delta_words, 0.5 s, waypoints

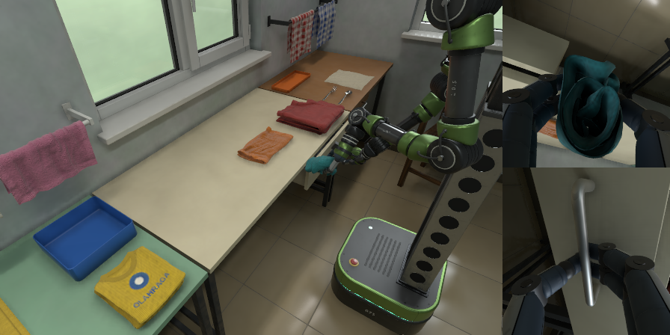R 411 929 1262, -78 31 55, -26 -95 18, 0, tips 0 -6 143, 12 2 144, -12 2 144. L 289 772 966, -35 91 24, -34 12 -93, 23, tips 0 20 146, 12 -20 147, -12 -19 147. Base. Camera 979, -2 62 78, 100 3 0

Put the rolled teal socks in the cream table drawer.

R right 39 near 26 tipnear 3 tipright 5t500522488i500485491m500487493 L near 1 close 1t500499500i500500500m500500500 B500500500
